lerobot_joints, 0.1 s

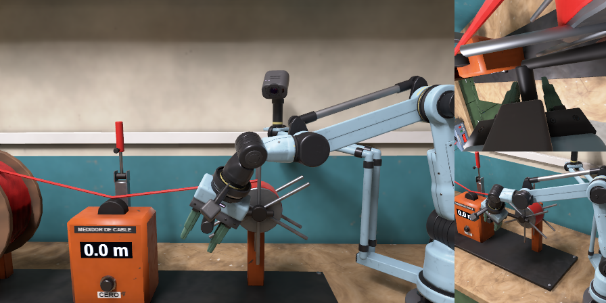R joints 34 16 107 -25 68 110, 360 -344 182, 10 -53 -84, -62 63 -47, 46. Camera 739 136 440, -68 -72 -15, -73 69 -1
{"j1.pos": 34.2, "j2.pos": 16.5, "j3.pos": 106.9, "j4.pos": -24.7, "j5.pos": 67.8, "j6.pos": 110.3, "grip.pos": 49}

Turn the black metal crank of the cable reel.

{"j1.pos": 32.7, "j2.pos": 12.9, "j3.pos": 102.6, "j4.pos": -25.3, "j5.pos": 68.4, "j6.pos": 111.8, "grip.pos": 70}
